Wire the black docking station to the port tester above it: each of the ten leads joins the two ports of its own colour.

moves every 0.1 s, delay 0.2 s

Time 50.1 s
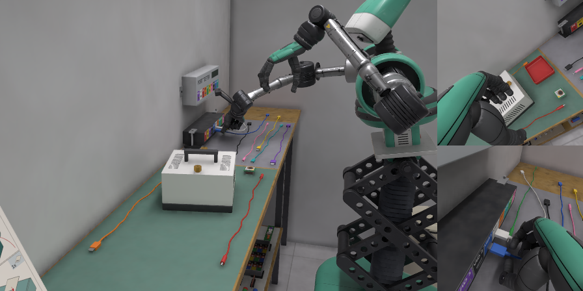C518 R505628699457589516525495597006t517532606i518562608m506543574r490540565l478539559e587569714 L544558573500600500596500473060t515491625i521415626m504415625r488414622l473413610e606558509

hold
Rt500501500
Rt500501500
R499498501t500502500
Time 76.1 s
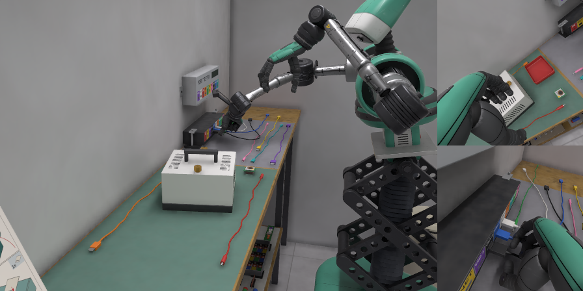C518 R502628692457589515524495597010t516529607i518565608m506543570r490540561l478540555e584566706 L543558573500600500596500474060t515491625i521415626m504415625r488414622l473413610e606558509

Rt501503500i500497500m500501503r500500505l501499504
R501500502t500505500i500495500
R502500504i500495500m500500501
R501500504t500503500i500495500
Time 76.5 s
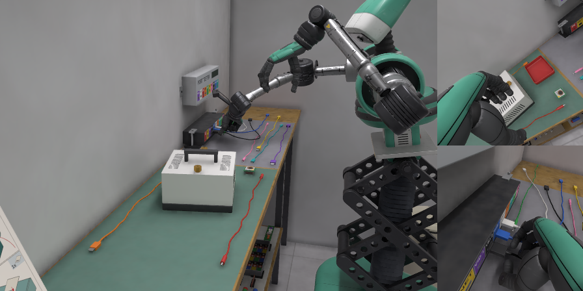C518 R502628692457589515524496597007t517531607i518563608m506544574r490540565l479539559e584566707 L544558573500600500596500473060t515491625i521415626m504415625r488414622l473413610e606558509

Ri500495500
Ri501496500
Rt500502500
R498500500t500503500
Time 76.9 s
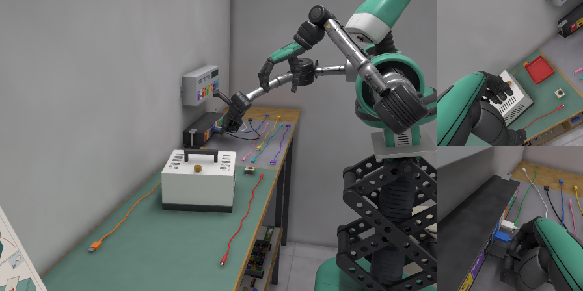C518 R503628693457589515524496597001t517534607i518557608m506543574r490540566l479539560e584566707 L544558573500600500596500473060t515491625i521415626m504415625r488414622l473413610e606558509

R496499501500501500500t500499499i500498499
R495499502500503500500t501503497i501495497m500500498r500500498l500500499
R493499502500504500500t501506496i501492496m500500497r500500497l500500497
R491500503500504500500t502509495i502490495m500500497l501500497
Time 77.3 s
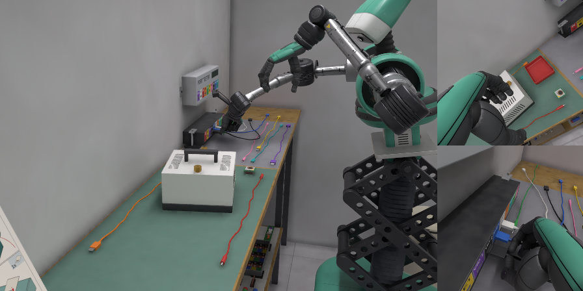C518 R502628693457589516526495596000t517536606i519556607m506543574r490540566l479539559e584566706 L544558573500600500596500473060t515491625i521415626m504415625r488414622l473413610e606558509

R490501503500503501500m500500497r500500497
R490502503500502501500m500500497r500500497l501501497
R491502503t501507497m500500497
Ri501492497m500500497r500500497
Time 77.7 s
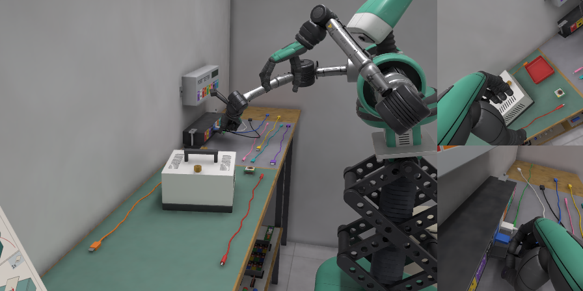C518 R501628694458589518531496595000t518538604i520554606m506544570r490540562l479539556e583567703 L544558573500600500596500473060t515491625i521415626m504415625r488414622l473413610e606558509

Rt501506498m500500497r500501497l500500498
Rt500505498i500493497r500500498
R496500502t500502500i499497499m500500501r500500501l501500500
R499500500t499495502i498506501m500500505r500500504l500500504
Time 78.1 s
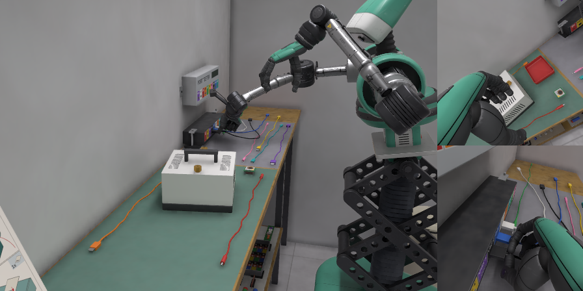C518 R501628693458589518531496595000t518537605i520554607m506544566r490540559l479540553e583567703 L544558573500600500596500473060t515491625i521415626m504415625r488414622l473413610e606558509

Rt500491502i498512501m500500504r500500504l500499503
R500500500t500490502i498514501
Rt501489503i498512501m500500502r500500502l500500502
R500499500t501492501i499504500m500500504r500500502l500500502
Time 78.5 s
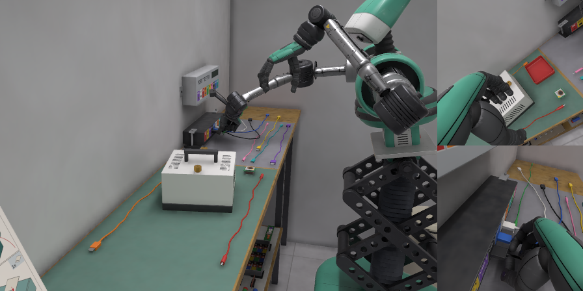C518 R501628693457589518531496595007t516531606i518564608m506543570r490540563l479539556e583567703 L543558573500600500596500474060t515491625i521415626m504415625r488414622l473413610e606558509

R501497500t500498500
R502493499t500502499i500498500r500500502l500500502
R505488499498500500500
R508486499497500500500
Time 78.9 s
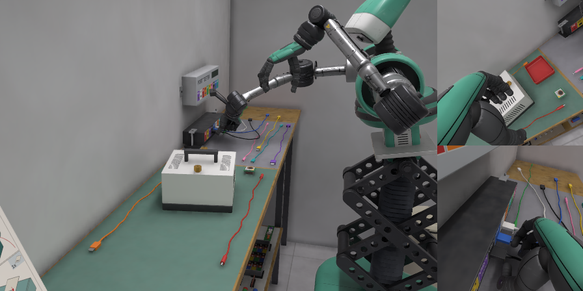C518 R501626693458589518531496595015t517525607i517568608m506543574r490540565l478539558e583566704 L543558573500600500596500474060t515491625i521415626m504415625r488414622l473413610e606558509

R508489499496500501500
R506493499
R503496499
hold
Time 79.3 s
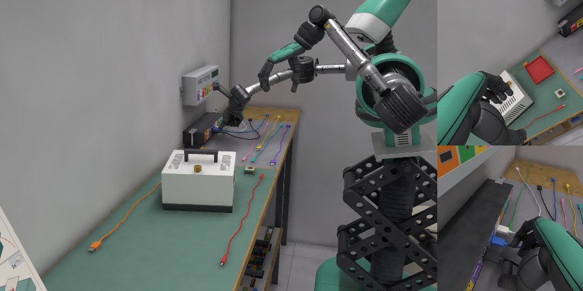C518 R504622692457589514531500595013t517527607i517567608m506543574r490540566l478539559e584563709 L544558573500600500596500473060t515491625i521415626m504415625r488414622l473413610e606558509

R500500499499500500500
hold
R501499500500500500500
R506496499
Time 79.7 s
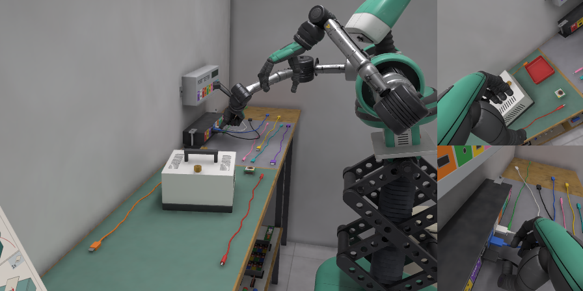C518 R504622692457589513531501595013t517527607i517567608m506543574r490540566l478539560e584563709 L544558573500600500596500474060t515491625i521415626m504415625r488414622l473413610e606558509

R511492496500499500500
R519489489500494500500
R525489482500489500500
R526492477500484500500
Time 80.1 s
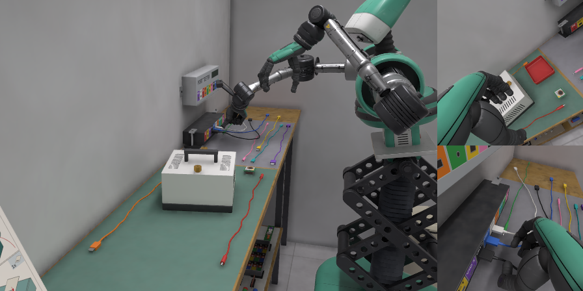C518 R508619690456589512528501596013t517527607i517567608m506543574r490540566l478539560e585561713 L543558573500600500596500473060t515491625i521415626m504415625r488414622l473413610e606558509

R523496475500482499500
R520499474500481499500
R518501474500481499500
R518500474500481500500
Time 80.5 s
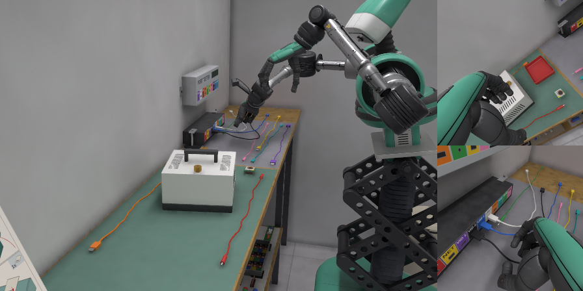C518 R518617679454589501503501600013t517527607i517567608m506543574r490540566l478539560e588559719 L544558573500600500596500473060t515491625i521415626m504415625r488414622l473413610e606558509

R518500474500481500500
R518500475500481500500
R518501474500480499500
R518502474500480499500
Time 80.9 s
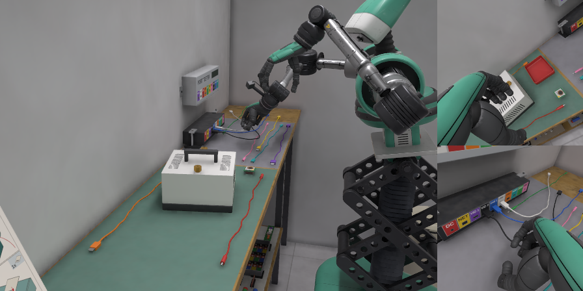C518 R526617668456589489476500597013t517527607i517567608m506543574r490540566l478539560e590557722 L544558573500600500596500473060t515491625i521415626m504415625r488414622l473413610e606558509

R518502475500481500500
R518502475499481500500
R518502474499481500500
R518502474500481500500
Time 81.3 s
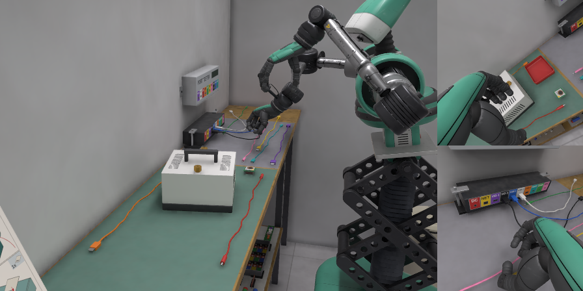C518 R533617656461589477449500586013t517527607i517567608m506543574r490540566l478539560e591556724 L544558573500600500596500473060t515491625i521415626m504415625r488414622l473413610e606558509

R518502474500481500500
R518503474500480499500
R518504474500480499500
R519504474499481500500
